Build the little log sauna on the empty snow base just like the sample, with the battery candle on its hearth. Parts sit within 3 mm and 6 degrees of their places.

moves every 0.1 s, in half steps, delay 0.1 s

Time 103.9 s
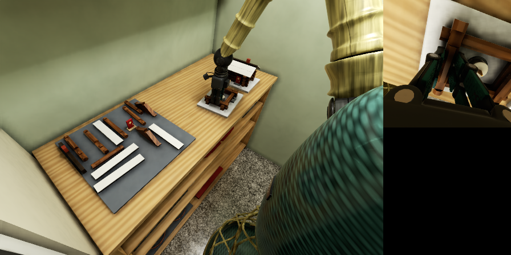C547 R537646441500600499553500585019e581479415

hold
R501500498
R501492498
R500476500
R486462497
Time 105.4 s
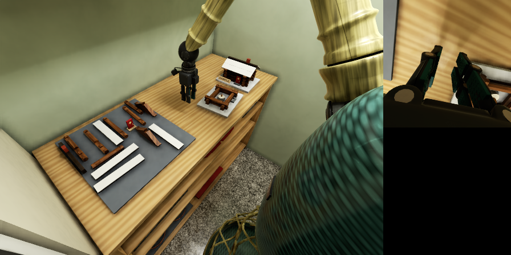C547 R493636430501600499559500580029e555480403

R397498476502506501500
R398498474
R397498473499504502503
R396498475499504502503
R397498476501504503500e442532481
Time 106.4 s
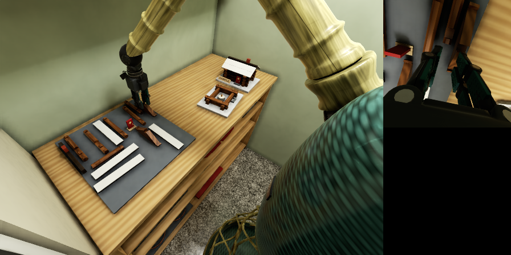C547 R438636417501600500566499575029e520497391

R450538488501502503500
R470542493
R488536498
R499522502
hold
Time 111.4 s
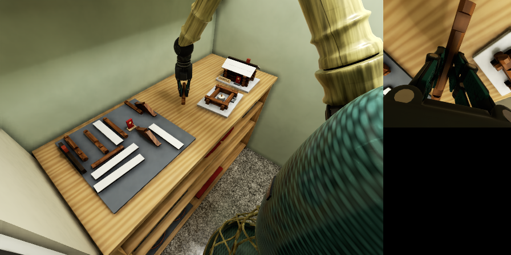C547 R496635443500600500600500496019e548479397

R601502539501538498500e541490517
R600502541501538498500
R596502541501536498500
R589504537501532498500
R572506531501526498500
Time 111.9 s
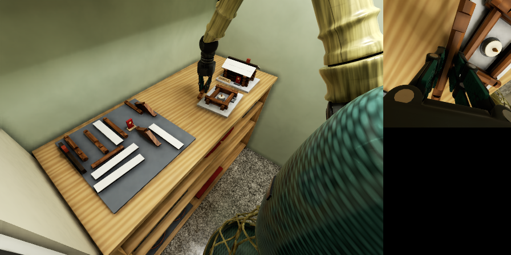C547 R526637456500600499591500459019e562476403

R556506522501520498500
R537510515501514498500
R520512508500508500500
R508508502
hold
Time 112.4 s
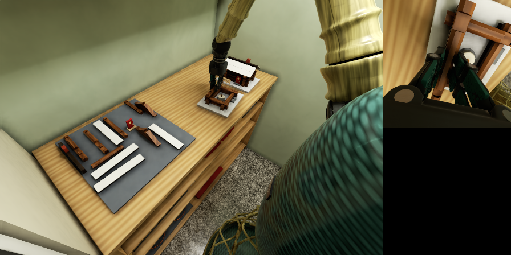C547 R537639461500600499584500446019e565477407

R500498500501500498500
hold
hold
hold
hold
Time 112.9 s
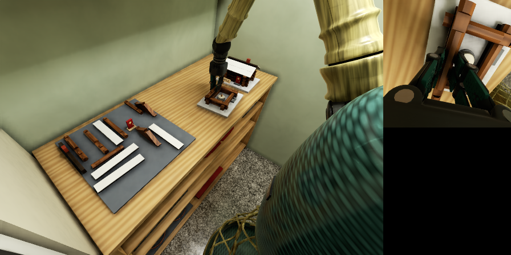C547 R537639461501600500584499446019e564477406

R499502497
R497508496501502503500
R498514499
R500518500500500500500
R500516500
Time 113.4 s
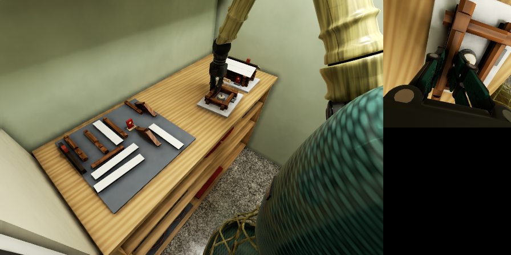C547 R537641461500600500584500445019e564478407

R498512499500498500500
hold
R501502498
hold
hold
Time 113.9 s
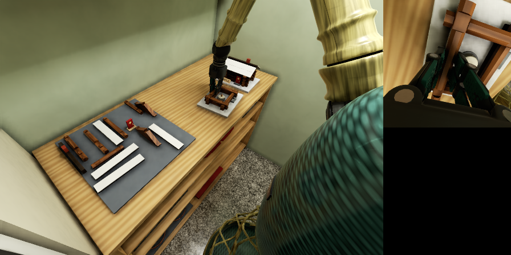C547 R537643461500600500584500446019e564480409

R500500500
hold
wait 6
R500500500500500500515
R500500500500500500506
hold
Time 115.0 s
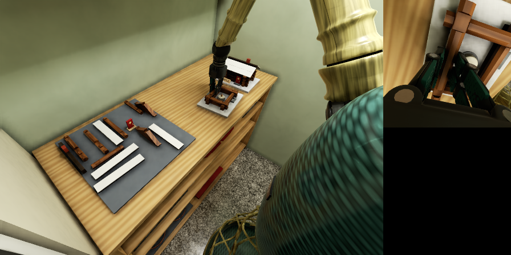C547 R537644461500600500584500446030e564480409

hold
R499494497
R499482497
R497468494
R483456485500496500500
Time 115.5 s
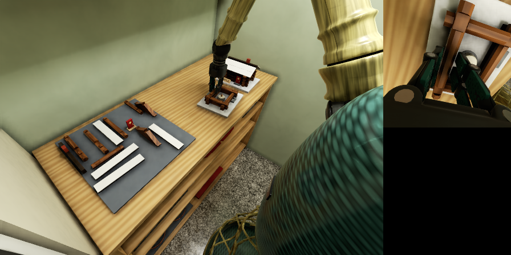C547 R537641461500600500584500446025e564479408

R464454474500490500500
R438466459501482498500
R418482449501476498500
R410494444500474500500
R411500442499472502500
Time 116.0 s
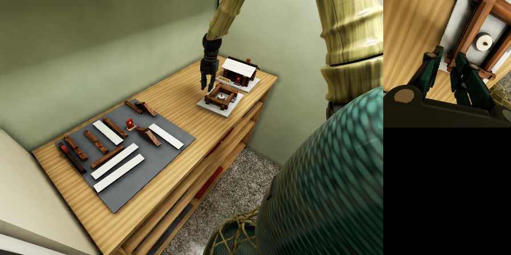C547 R519633450500600500592500461025e556473396

R411500441499472502500
R410500440500474500504e459506474
R407500440500474500500e460508477
R409502441499474502500e458510476
R411502442499474502500e457512475
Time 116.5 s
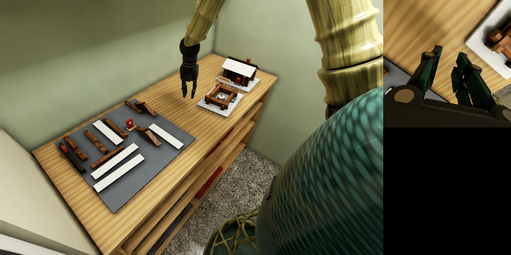C547 R497633435501600500599500483029e547474390

R411500442499472502500
R411500442500472500500
R411500442500474500500
R409502441499474502503
R411502442499474502500
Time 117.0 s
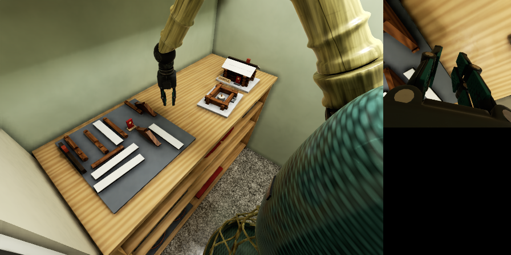C547 R470634418501600500599499511029e531479380

R411500442499474502500
R410502440500474500496
R410502440500472500500e462526482
R411502442499472502500e464528488
R411500445499474502500e462530482
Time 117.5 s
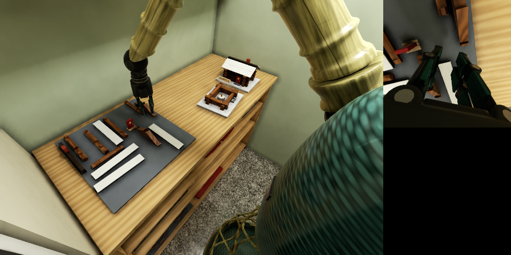C547 R445634402501600500593499536028e520486374

R411500442499474502500
R410502440499474502500
R410502440500474500500
R411502442500474500504
R411502442499474502500
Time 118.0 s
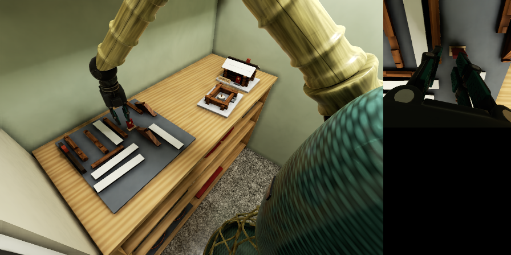C547 R421635386501600500582499558029e508496367

R414504444499474502500
R421508448499476502500
R433514456499480502500
R444522464502484501500
R459532474502488501500
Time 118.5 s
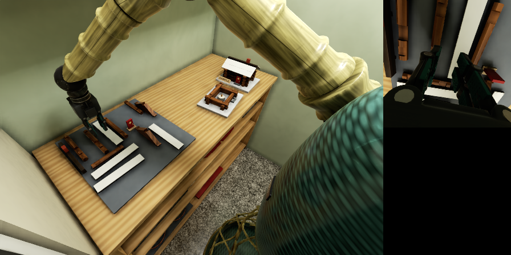C547 R402637374501600499569500572032e499506363

R472538481499492502503
R486536493499496502500
R496528498
R501516498499500502495
hold
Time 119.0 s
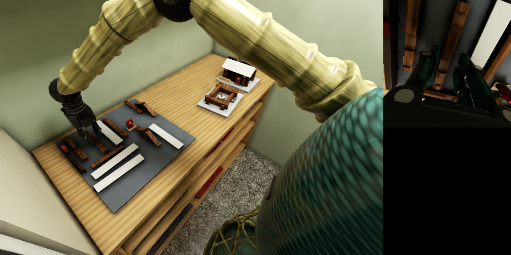C547 R397646371501600499565500576032e493516361

hold
hold
hold
R500508500
R500516500
R500524500e493516505
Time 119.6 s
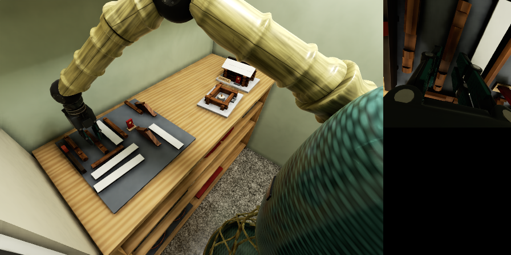C547 R397647371500600499565500576030e493516361

R500526500e493518505
R500524500502498501500e494516503
R500516500
R501506498500500500500
hold
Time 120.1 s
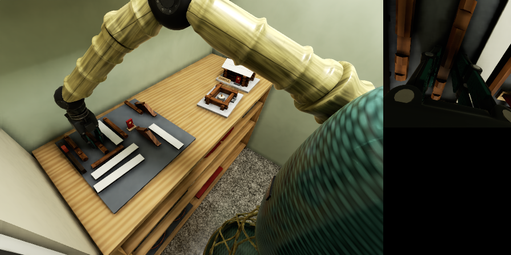C547 R397653371500600500565500576030e491520362

hold
R500500500500500500491
hold
hold
hold
R500500500500500500490
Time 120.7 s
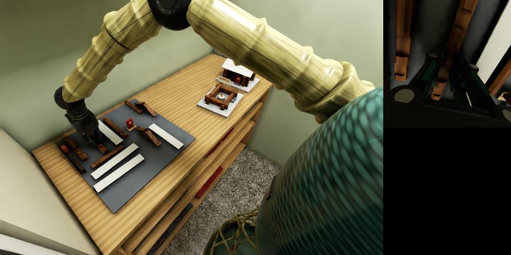C547 R397653371500600499565500576021e491520362

hold
hold
hold
R500496500
R500482500
R503462499
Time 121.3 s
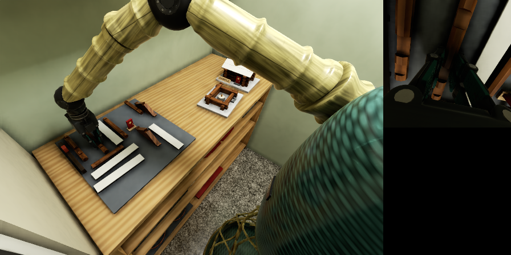C547 R397652371500600499565500576019e491520362

R512434504500502500500
R524416510500506500500
R552426525500514500500
R579452539501520498500
R595478547498524499500
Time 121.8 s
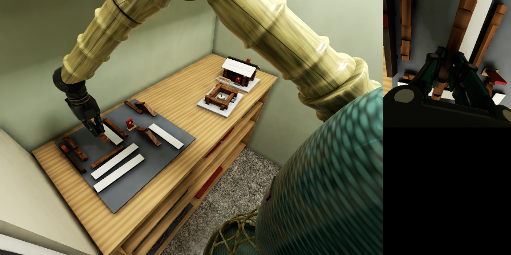C547 R408635376500600500572500570019e502502363

R600492550498526499500
R603498549501528498500
R601498548501528498500
R601500548501526498500e546458524
R600500550499526497500
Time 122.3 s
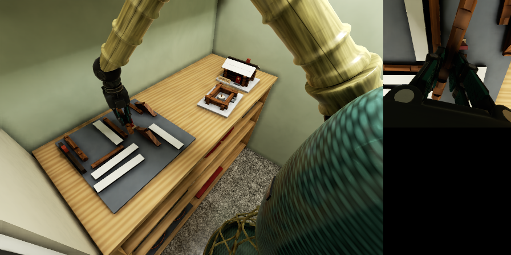C547 R435634389500600500587500550019e515488368

R602500551499526497500
R601500548500526500500
R599500547500526500500
R601500548501526498500
R600500550501526498500
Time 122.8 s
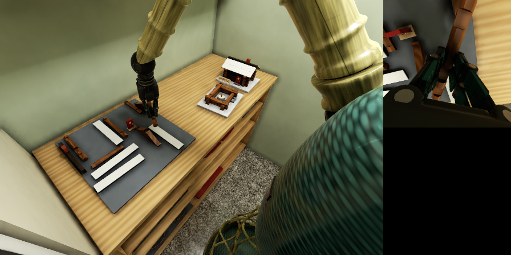C547 R460634401499600499596501530019e526480373

R599500547501526498500
R599498547501526498500
R601498548501526498500
R601500548500526500500
R599500547500526500500
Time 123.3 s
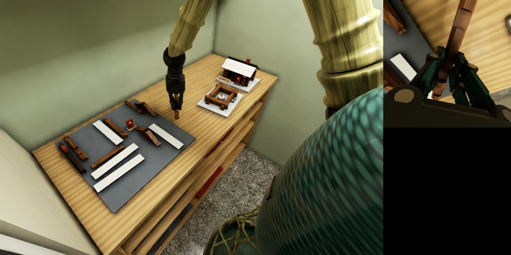C547 R490634416499600500600501503019e541472380

R599500547501526498500e550486530
R599500549501526498500e550488530
R601500548501526498500
R601500548501526498500
R599498547501526498500
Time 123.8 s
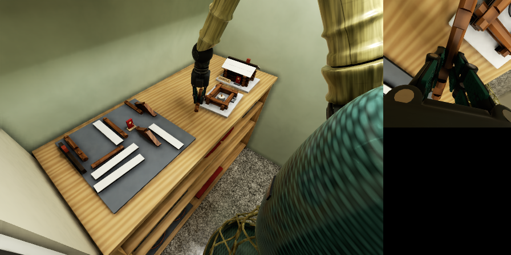C547 R518634429499600500598501478019e556469389

R599500547501526498500
R599500549501526498500
R599500549501526498500
R590502544501524498500
R580504537501520498500
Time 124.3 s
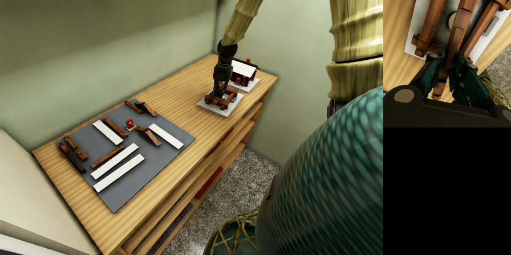C547 R542634441500600500590500457019e567467395

R563510530501516498500
R549514523501512498500
R528518515501508498500
R514518507500504500500
R504512502
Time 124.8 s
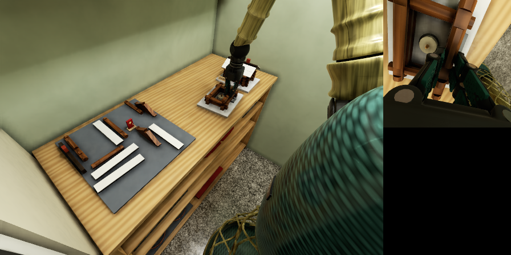C547 R556638447500600500584500446019e575469401

hold
hold
hold
R500498500
R500500500
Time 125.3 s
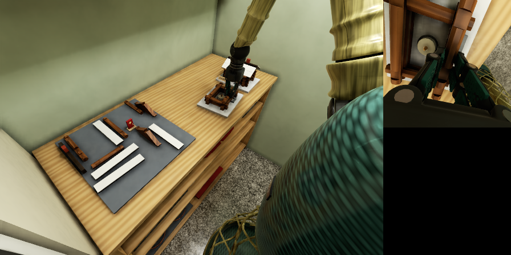C547 R556639447500600500584500446019e575471403

R500504500500502500500
R498508499
R498512499
R500516500
R500514500
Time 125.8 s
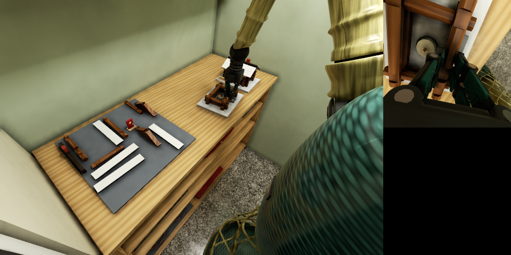C547 R556642447500600500584500446019e574472405

R500510500
R499506497
hold
hold
R500500500
R500500500500500500515
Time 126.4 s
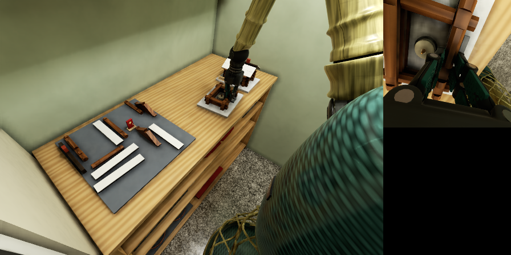C547 R556643447500600500584500446019e573473406

R500500500500500500506
hold
hold
R501496498
R501482498
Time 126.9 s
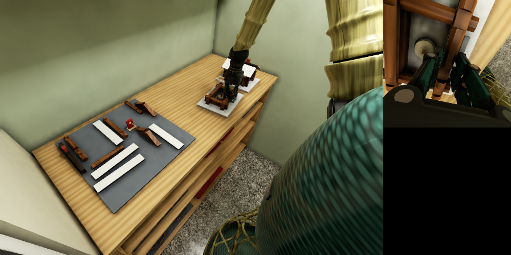C547 R556643448500600500584500446025e573474406

R495466497500498500500e512478477
R475458487500492500500e501474467
R450460474500484500505e486476461
R424472465501474498500e467484463
R405486457501468498500e456494468
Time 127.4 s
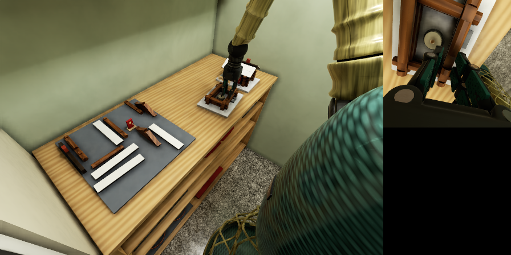C547 R549635444500600500588500453030e571468397

R401496453500466500500e450502474
R399500452499466502500
R398498454499466502500
R399500452499464502500
R399500452499464502504
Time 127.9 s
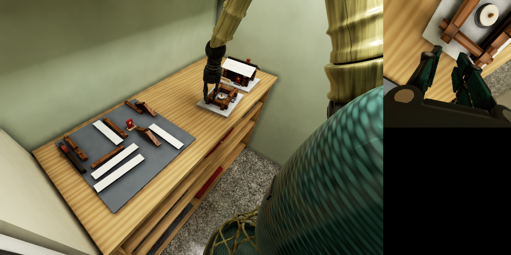C547 R524634433501600500598499480030e559468391

R400500455500466500500
R401500453500466500500
R399500452499466502500
R398500454499466502500
R398500454499466502500
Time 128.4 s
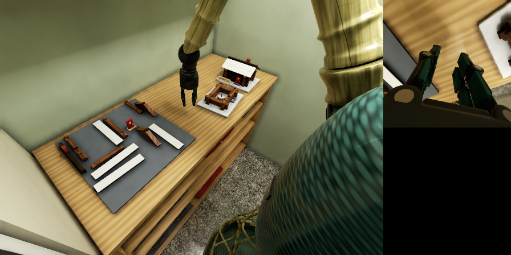C547 R497634420501600500599499513034e545472384

R398502454499466502500e463522494
R401500453499466502505
R401500453499464502500
R398500454499464502503
R398500454500466500500
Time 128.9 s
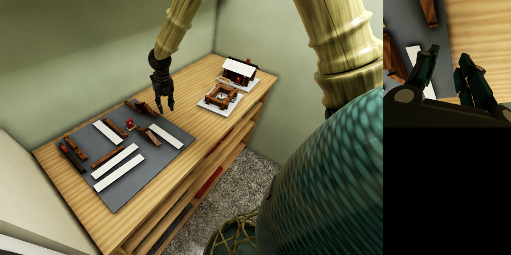C547 R469634408501600500590499544039e533478380

R401500453500466500500
R407502454499468502500
R416502461499472502500
R431504469499476502505
R445508476499482502500
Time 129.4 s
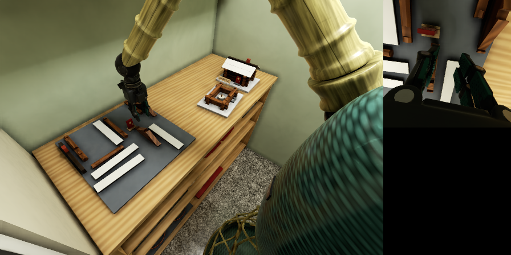C547 R443634396501600500572499569038e521486377

R464510483499488502500e482522504
R480512490500492500497e488516505
R491506495e495508504
hold
hold
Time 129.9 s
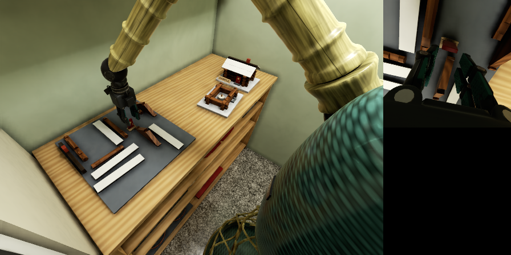C547 R434637392501600500564499577041e516492377

hold
hold
hold
R500514500501500503500
R500526500
R501530498499498502500
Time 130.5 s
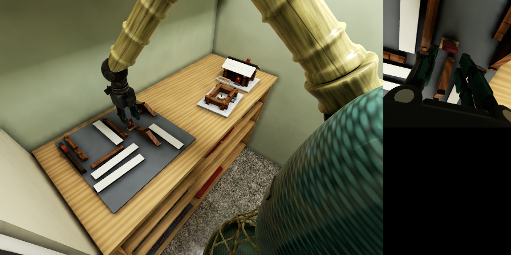C547 R434638392500600500564500577040e516492377

R500522500
R500512500
hold
R501500498
R501500498500500500492
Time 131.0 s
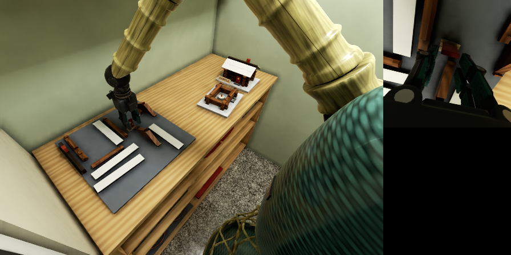C547 R434643392499600499564501577040e514495379

hold
hold
hold
R500500500500500500489
hold
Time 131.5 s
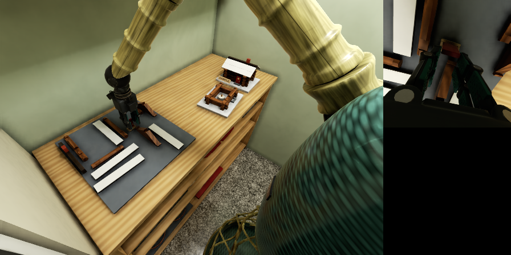C547 R434643391499600499564501577032e514495378

hold
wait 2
R500500500500500500490
hold
hold
R500482500
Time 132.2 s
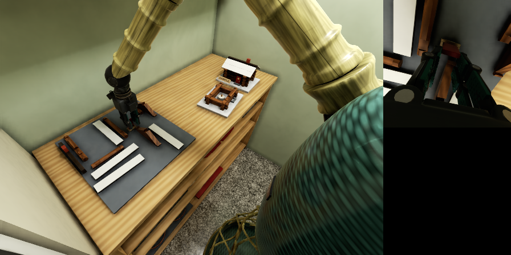C547 R434643392499600499564501577029e514495379

R506466501
R528456510503500499500
R556460522504500500500
R581470531504498500500
R590480535504498497500
